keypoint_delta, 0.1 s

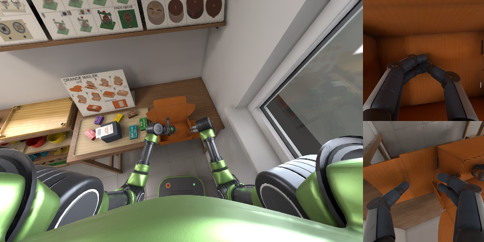R 113 799 386, -33 90 28, -94 -28 -19, 55, tips 0 -37 145, 12 35 146, -12 35 147. L -78 828 397, 3 92 39, 100 -4 3, 0, tips 0 0 142, 12 -2 144, -12 0 140. Base. Head -2 60. Camera 1665, 0 87 50, 100 0 0

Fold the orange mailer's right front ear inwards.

R459492500518505489507510487t500500500i500501500m500500500 L502513497499500499499500499t500481488i500516490m500512496 B500500500 E499499
